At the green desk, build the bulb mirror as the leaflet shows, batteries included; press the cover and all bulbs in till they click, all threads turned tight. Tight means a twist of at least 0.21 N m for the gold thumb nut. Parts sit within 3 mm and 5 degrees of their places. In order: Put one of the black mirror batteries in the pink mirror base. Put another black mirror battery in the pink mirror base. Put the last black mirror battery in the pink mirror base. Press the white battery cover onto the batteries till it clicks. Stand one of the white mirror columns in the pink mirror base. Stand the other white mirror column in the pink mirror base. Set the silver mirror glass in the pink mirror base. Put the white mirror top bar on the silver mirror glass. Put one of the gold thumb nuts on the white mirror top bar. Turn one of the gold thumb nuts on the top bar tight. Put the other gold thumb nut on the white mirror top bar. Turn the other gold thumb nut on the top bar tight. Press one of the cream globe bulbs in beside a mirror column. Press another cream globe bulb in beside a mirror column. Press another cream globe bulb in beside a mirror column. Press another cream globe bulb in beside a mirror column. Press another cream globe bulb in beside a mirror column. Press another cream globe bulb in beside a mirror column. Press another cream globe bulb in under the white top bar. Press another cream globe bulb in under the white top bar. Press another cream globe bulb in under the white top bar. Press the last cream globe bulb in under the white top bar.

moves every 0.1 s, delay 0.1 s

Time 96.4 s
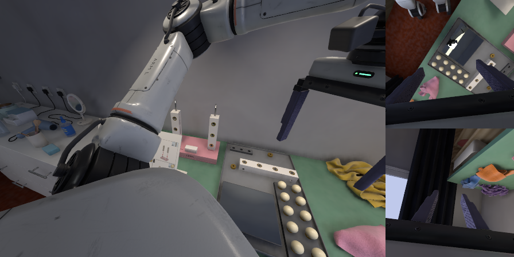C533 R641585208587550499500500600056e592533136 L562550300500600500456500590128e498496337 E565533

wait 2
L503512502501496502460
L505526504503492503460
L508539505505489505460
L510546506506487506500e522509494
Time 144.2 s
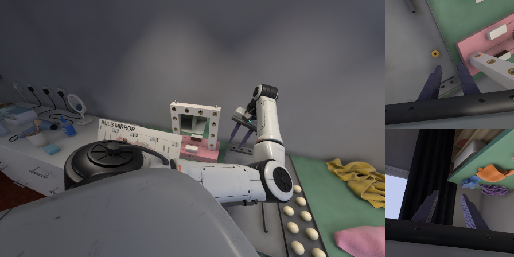C533 R641585208587550499500500600056e592533136 L551610375487598512416482552039e542569298 E565533

L504550489490499489500e494515499
L504540491493500492500e495512500
L502528494495500495500
L501515497
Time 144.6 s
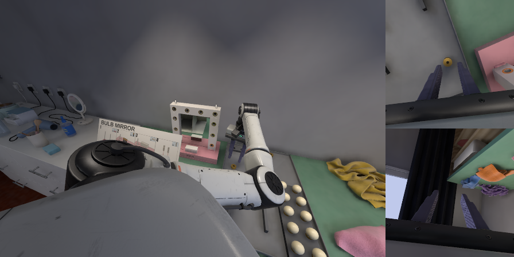C533 R641585208587550499500500600056e592533136 L553628371499600500415499552039e539574298 E565533

L500505499499500499500
hold
hold
L501508501
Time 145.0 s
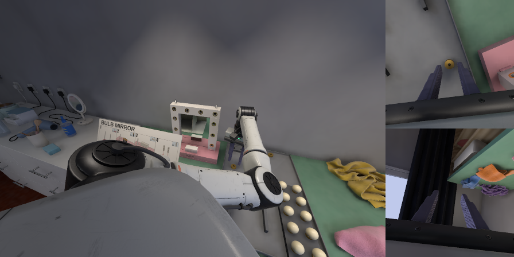C533 R641585208587550499500500600056e592533136 L553629371500600500415500552039e539574298 E565533

L502516501501499500500
L502519501
L501517501
L500517501
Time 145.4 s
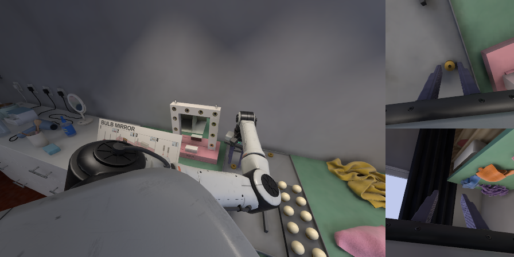C533 R641585208587550499500500600056e592533136 L554636371500600500414500552039e538577298 E565533

L500515500
L500508500
hold
L500500500
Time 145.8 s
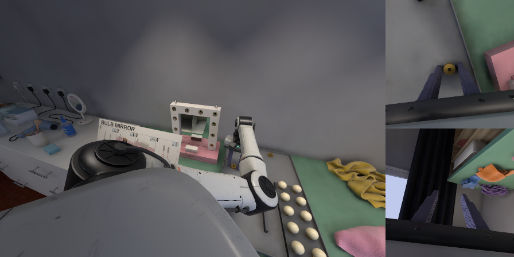C533 R641585208587550499500500600056e592533136 L554640371500600500414500552039e537578298 E565533

L500500500500500500461
hold
hold
L500500500
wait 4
L500489500
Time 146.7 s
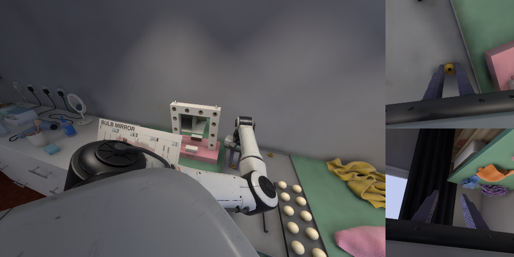C533 R641585208587550499500500600056e592533136 L554640371500600500414500552026e537578298 E565533

L500477500
L497470502501503504500e503492505
L493470505501506510500
L490468507501507514500
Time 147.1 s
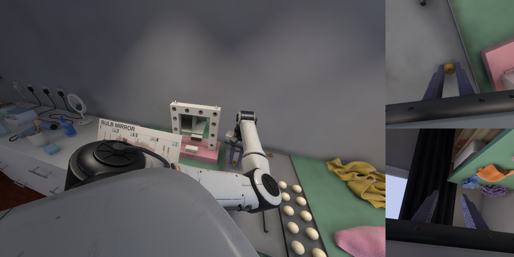C533 R641585208587550499501500600056e592533136 L553631372495600502416495554026e539575300 E565533

L488464508500508515500e507477511
L485458508499507516500e510466511
L484453507498505516500e509460512
L481451507497502514500e506458514
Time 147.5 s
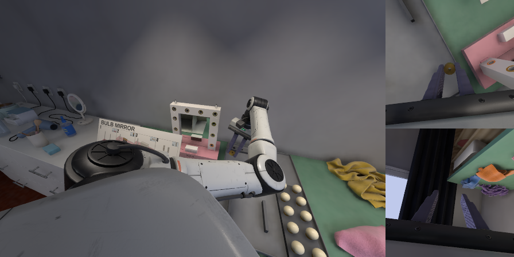C533 R641585208587550499500500600056e592533136 L546611376470595502426476563026e542561305 E565533

L478451506496498511500e503457517
L475452505495494507500e499458519
L473454505494492505500e495457520
L470458506495490502500e491457520
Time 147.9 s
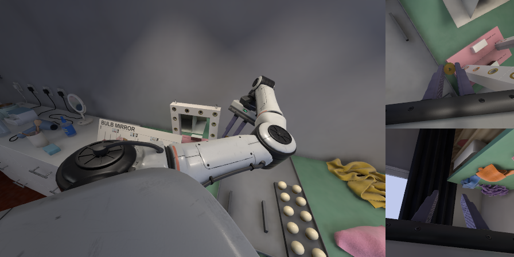C533 R641585208587550499500500600056e592533136 L537593378460591494426472561026e541543312 E565533

L467461507496489500500e488456519
L464464509497490499500e485459519
L463466512498491498500e483468520
L461471515500491497500
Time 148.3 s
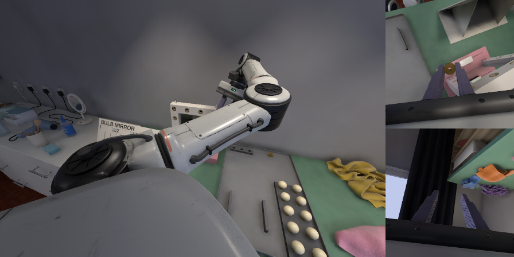C533 R641585208587550499500500600056e592533136 L522576381463591483417476551026e535526321 E565533

L460473517501492497500
L460475519502493497500
L460477522504494496500
L459481525505495495500
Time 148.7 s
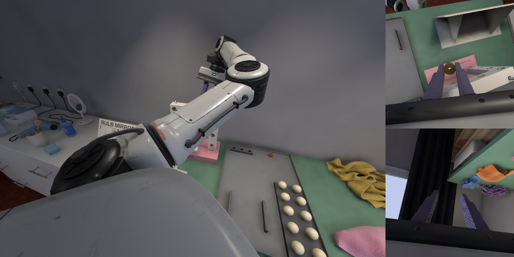C533 R641585208587550499500500600056e592533136 L505564389470593480411479540026e526518330 E565533

L460484527506496494500
L461488531508497493500
L463492535509497491500
L468498538509497489500
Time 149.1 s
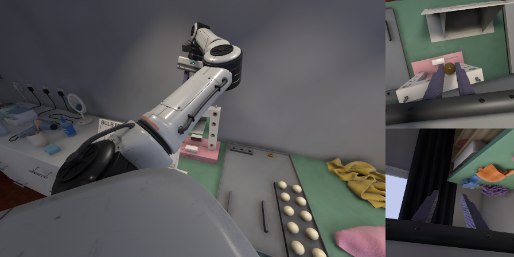C533 R641585208587550499500500600056e592533136 L487558401481597488407485533026e512512339 E565533

L474503538509497487500
L485506531508497489500
L493506521506498492500
L499504511503499496500
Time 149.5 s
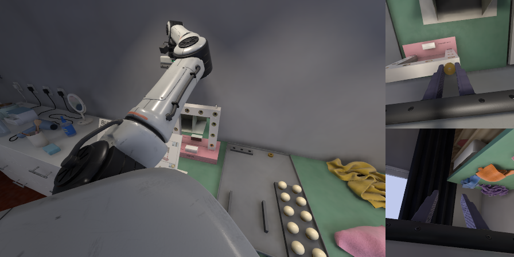C533 R641585208587550499500500600056e592533136 L478559415498600499404498527026e498510346 E565533

hold
hold
hold
L499505501
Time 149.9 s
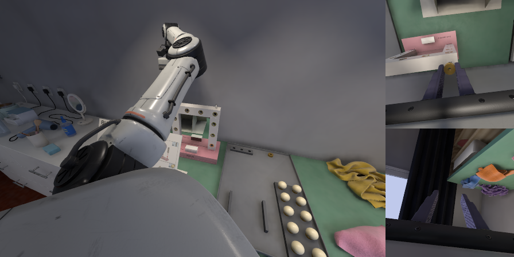C533 R641585208587550499500500600056e592533136 L477560417500600500404500527026e497510346 E565533

L498510501
L499512501500500499500
L500510500
L500505500
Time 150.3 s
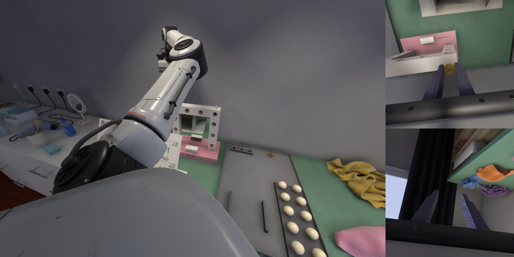C533 R641585208587550499500500600056e592533136 L477564417501600500404500527026e498512346 E565533

hold
hold
L500503499
L500506499
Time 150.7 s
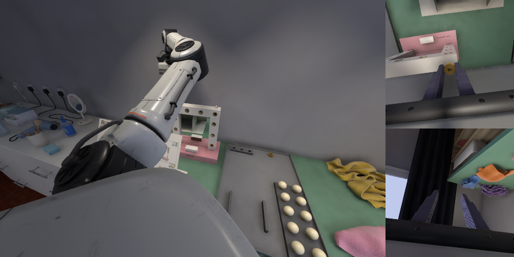C533 R641585208587550499500500600056e592533136 L477565417500600500404500527026e499513346 E565533

L500505500
hold
hold
L500500499500522500500e498495499
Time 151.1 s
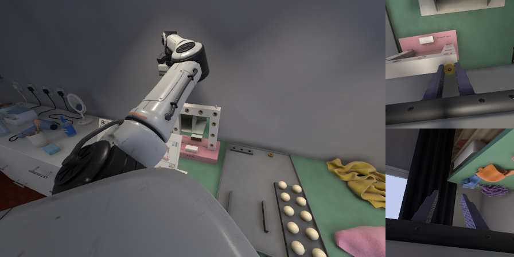C533 R641585208587550499500500600056e592533136 L477567417500600501404500527026e499513347 E565533

L500500499500545500500
L500500499500553500500
L500500499500553500500
L500500499500554500500
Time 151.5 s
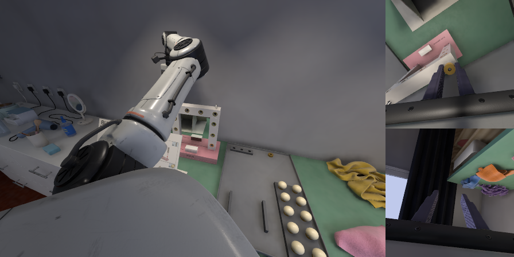C533 R641585208587550499500500600056e592533136 L477567417501600500438500578026e498511346 E565533

L500500499500554500500
L500500500500553500500
L500500500500553500500
L500499500500554500500
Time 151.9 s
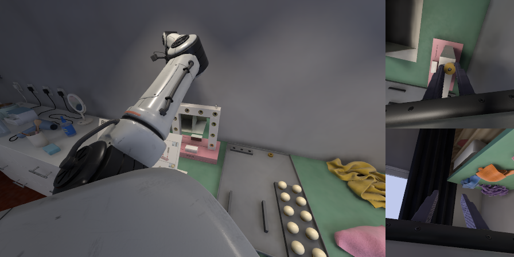C533 R641585208587550499500500600056e592533136 L477567417500600500513500599026e497509346 E565533

L500499500500554500500e495491498
L500499500500553500500
L500499500500553500500
L500499501500553500500
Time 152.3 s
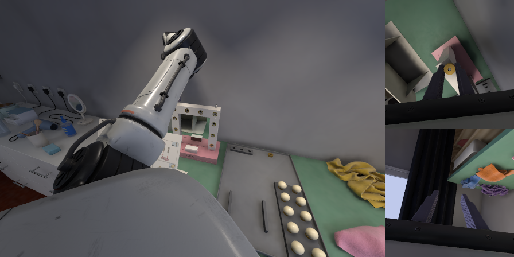C533 R641585208587550499501500600056e592533136 L477567417500600500581500559026e495506345 E565533

L500499501500554500500
L500499501500554500500
L500499501500553499500
L501499501500553499500
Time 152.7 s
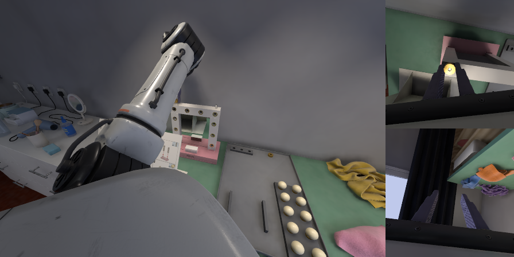C533 R641585208587550499500500600056e592533136 L476567417500600500596500473026e493504344 E565533

L501499501500554500500
L501499501500554499500e490492498
L501499501500554499500
L501499501500553499500
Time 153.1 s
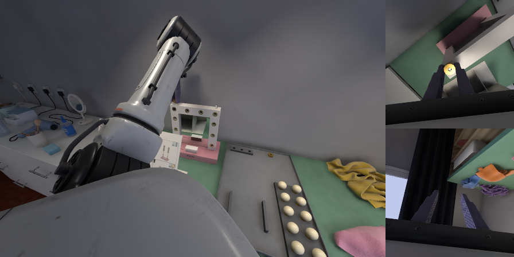C533 R641585208587550499500500600056e592533136 L476567417499600500556500417026e490501343 E565533

L501499500500553499500
L502499500500554499500
L502499500500554499500
L502499500500553499500
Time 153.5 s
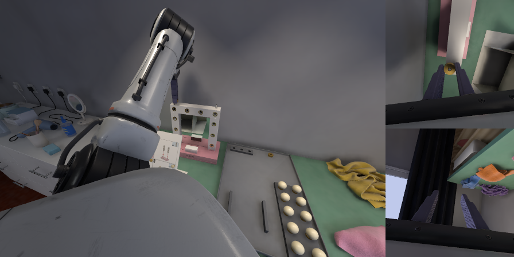C533 R641585208587550499500500600056e592533136 L476567417499600501479500402026e487498342 E565533

L501499500499550499500
L501499500499531499500
L501499499500511500500
L501499499500502500500
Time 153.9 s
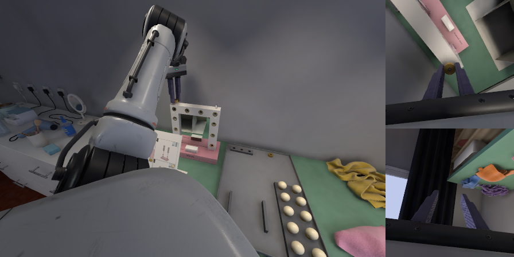C533 R641585208587550499500500600056e592533136 L476567417500600500429500430026e485497342 E565533

hold
L501499499500500500511
hold
hold
hold
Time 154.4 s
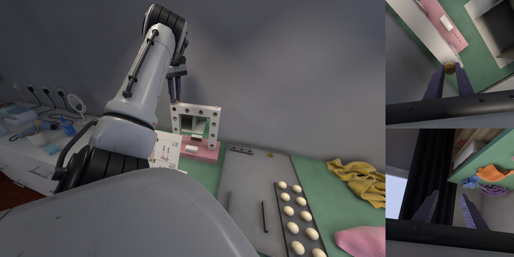C533 R641585208587550499500500600056e592533136 L476567417500600501428500430026e485497342 E565533

hold
L500500500
hold
L499501500
L499502500500496500500
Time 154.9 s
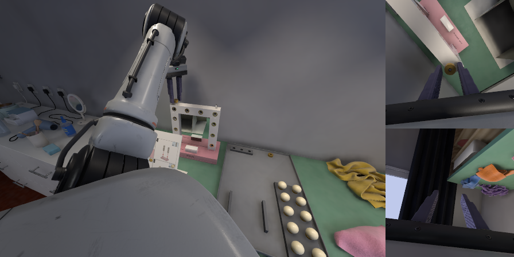C533 R641585208587550499500500600056e592533136 L477567417500600501428500430037e485497342 E565533

L499502500500477500500e500501501
L500501500500457500500
L500500500500449500500
L500499500500447500500
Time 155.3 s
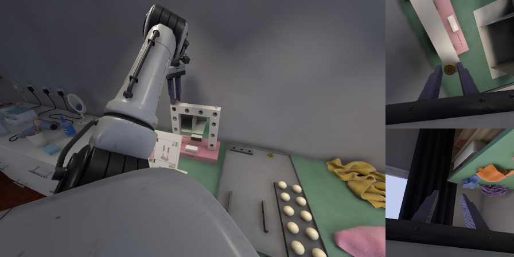C533 R641585208587550499500500600056e592533136 L476567417500600500464500407037e487498342 E565533

L500500500500446500500
L500500500500447500500
L500500500500447500500
L500500501500447500500
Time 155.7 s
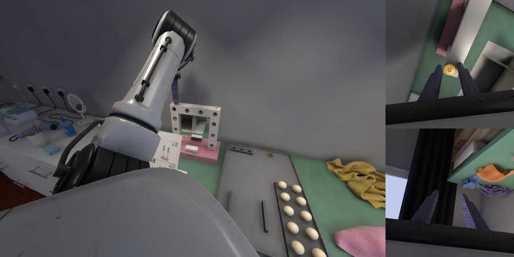C533 R641585208587550499500500600056e592533136 L476567417500600500542500409037e491501343 E565533

L500500500500447500500
L500500500500446500500
L500500500500446500500
L500500500500447500500
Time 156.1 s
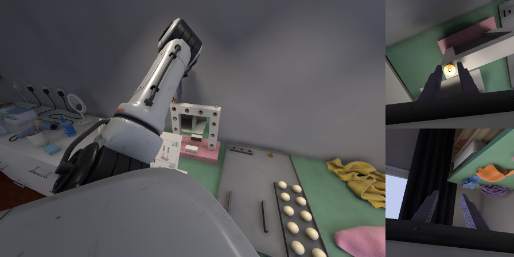C533 R641585208587550499500500600056e592533136 L477567417500600500595500468037e493504344 E565533

L500500500500447500500e504503500
L500500500500447501500
L500500500500447501500
L500500500500447500500
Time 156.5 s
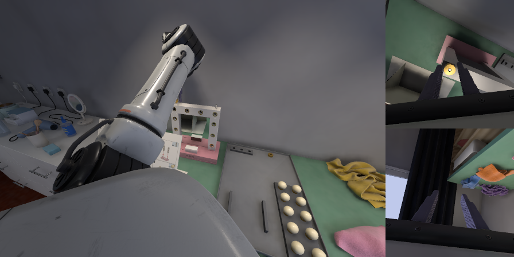C533 R641585208587550499501500600056e592533136 L477567417500600500584501554037e495507345 E565533

L500500500500446500500
L500501500500446500500
L500501500500447500500
L500500500500447500500
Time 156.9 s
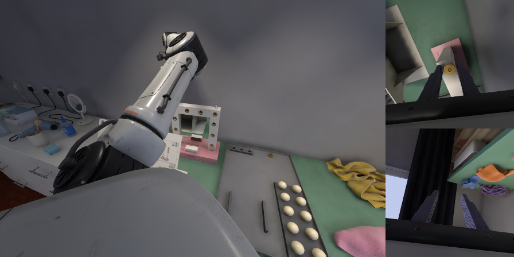C533 R641585208587550499500500600056e592533136 L476568417500600500528500596037e497509346 E565533

L500500500500447500500
L500500500500447500500
L500500500500446500500
L500500500500446500500
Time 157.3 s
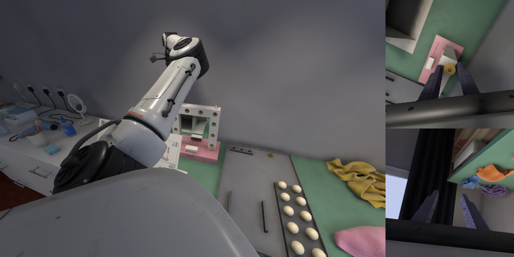C533 R641585208587550499500500600056e592533136 L477567417500600500451500587037e499512346 E565533

L500500500499447500500
L500500500499451500500e498501500
L499500500500469500500
hold
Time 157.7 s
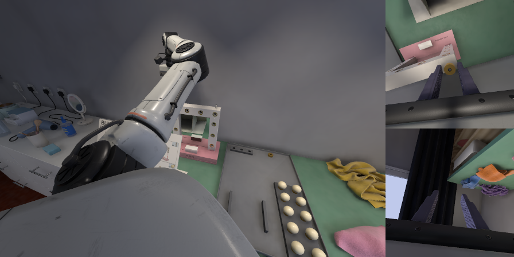C533 R641585208587550499500500600056e592533136 L476567417500600500405500531037e499513346 E565533

L500500500500498500500
L501500500500500500463
hold
L500500500
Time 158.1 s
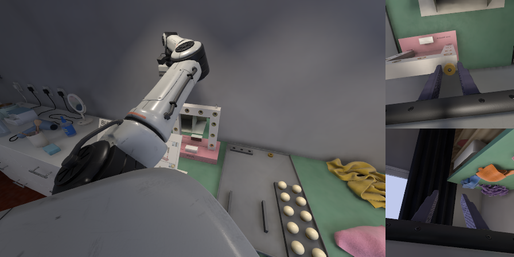C533 R641585208587550499500500600056e592533136 L477567417500600500404500527037e499513346 E565533

hold
hold
hold
L500500500500504500500
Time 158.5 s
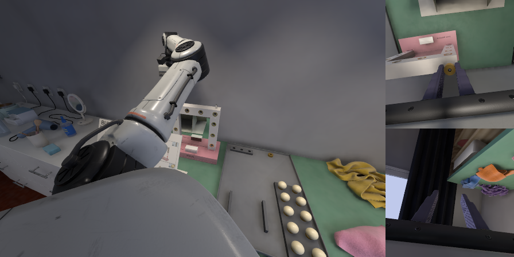C533 R641585208587550499500500600056e592533136 L476567417500600500404500527026e499513346 E565533

L500500500500522500500
L500500500500542500500
L500500500500552500500
L500500500500553500500
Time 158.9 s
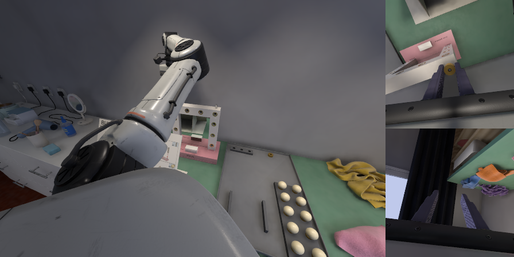C533 R641585208587550499500500600056e592533136 L476567417500600500423500564026e498511346 E565533

L500500500500553500500
L500500500500554500500
L500500500500554500500
L500500500500553500500
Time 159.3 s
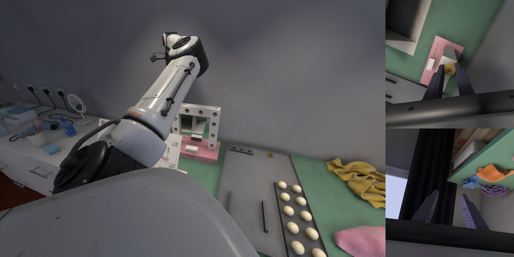C533 R641585208587550499500500600056e592533136 L476567417500600500494500600026e497510346 E565533

L500500500500553500500
L500500500500554500500
L500500500500554500500
L500500500500553500500e494492499
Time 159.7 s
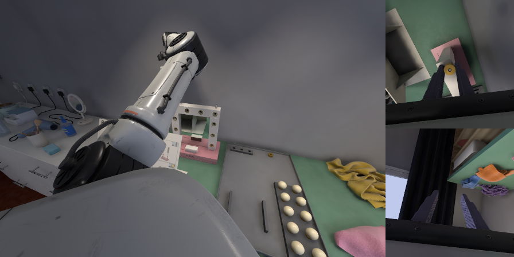C533 R641585208587550499500500600056e592533136 L476567417500600500575500567026e496507345 E565533

L500500500500553500500
L500500500500554500500
L500500500499554500500
L500500500500553500500
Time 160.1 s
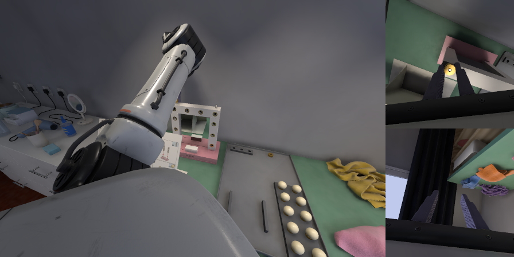C533 R641585208587550499500500600056e592533136 L476567417500600500600500502026e494504344 E565533

L500499500500553500500
L500499500500553500500
L500499500500554500500
L500499500500554500500e490492499
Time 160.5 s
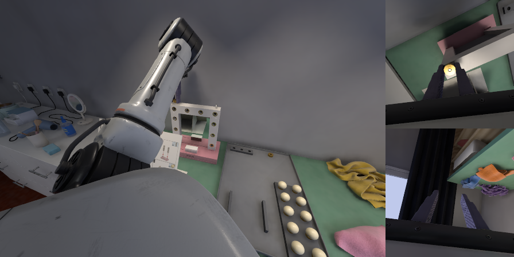C533 R641585208587550499500500600056e592533136 L476567417500600500564500423026e492502343 E565533

L500499500500553500500
L500499500500553500500
L500499500500553500500
L500499500500554500500
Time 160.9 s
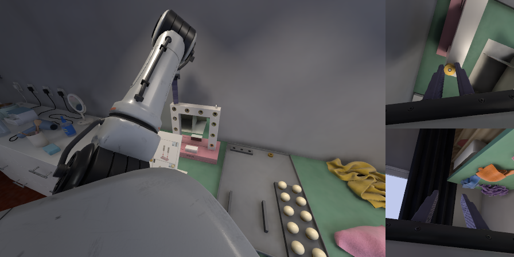C533 R641585208587550499500500600056e592533136 L477567417500600500499500400026e488499342 E565533

L500499500500554500500
L500499500500550500500
L500499500500531500500
hold
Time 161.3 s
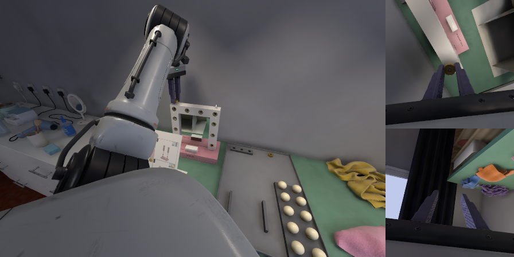C533 R641585208587550499500500600056e592533136 L477567417500600500429500429026e485497342 E565533

hold
L500499500500500500500
L500499500500500500511
hold
hold
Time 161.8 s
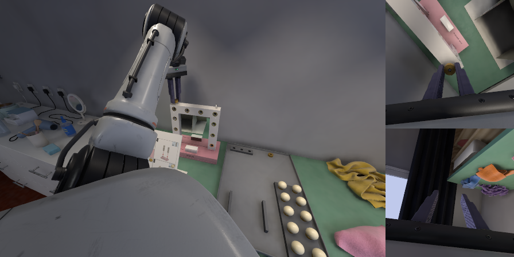C533 R641585208587550499500500600056e592533136 L477567417500600500429500430027e485497342 E565533

hold
hold
hold
L500501500500496500500
L500501500500478500500
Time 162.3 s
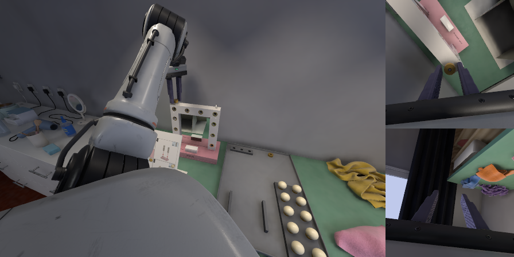C533 R641585208587550499500500600056e592533136 L477567417500600501430500428037e485497342 E565533

L500501500500458500500
L500500500500448500500
L500500500500447500500e506504501
L500500500500447500500
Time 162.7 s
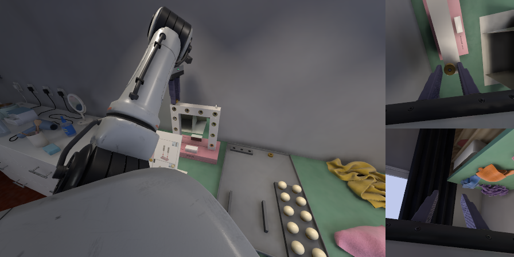C533 R641585208587550499500500600056e592533136 L476567417500600500484500401037e488499343 E565533

L500500500500447500500
L500500500500447500500
L500500500500446500500
L500500500500446500500
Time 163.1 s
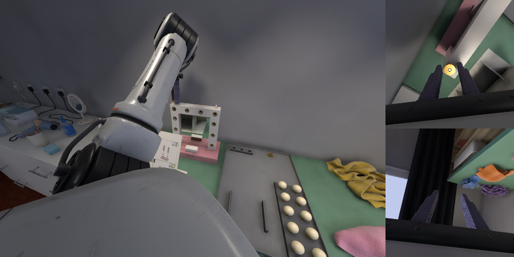C533 R641585208587550499500500600056e592533136 L476567417500600500559500420037e492502343 E565533

L500500500500447500500
L500500500500447500500
L500500500500447500500
L500500500500447500500
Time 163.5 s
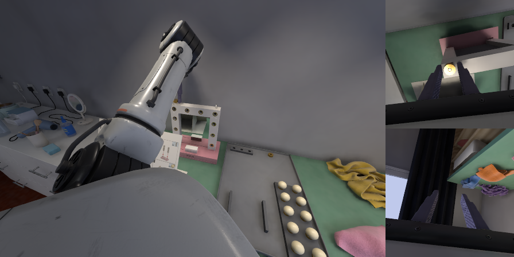C533 R641585208587550499500500600056e592533136 L476567417500600500600500497037e494505344 E565533

L500500500500447500500
L500500500500446501500
L500500500500446501500e503503501
L500500500500447500500
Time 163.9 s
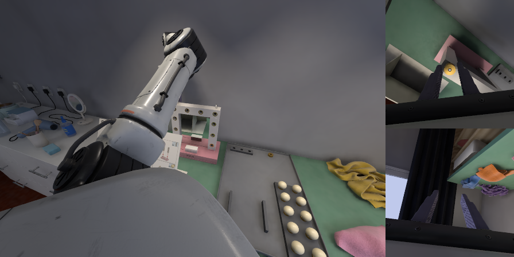C533 R641585208587550499500500600056e592533136 L476567417500600500571501570037e496507345 E565533

L500500500500447500500
L500501500500447500500
L500501500500447500500
L500500500500446500500
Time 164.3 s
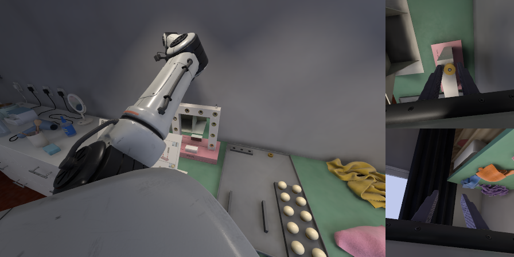C533 R641585208587550499501500600056e592533136 L477568417500600500499500600037e498510346 E565533

L500500500500446500500
L500500500500447500500
L500500500500447500500
L500500500500447500500
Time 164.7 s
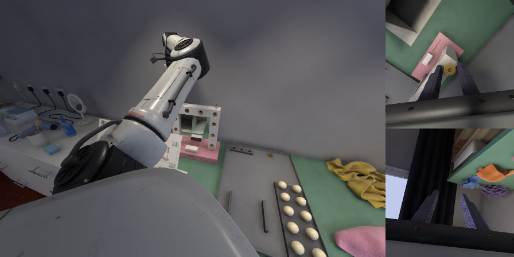C533 R641585208587550499500500600056e592533136 L477568417500600500434500575037e499512346 E565533

L500500500500450500500
L500500500500469500500
L500500500499489500500
hold
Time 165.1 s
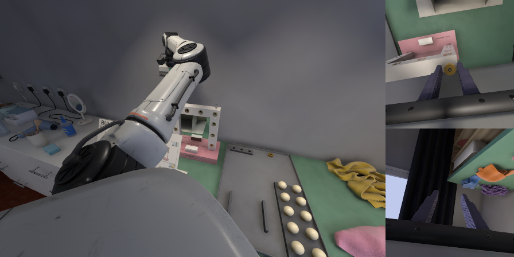C533 R641585208587550499500500600056e592533136 L477568417500600500404500527037e499514347 E565533

L500500500500500499463
hold
hold
hold
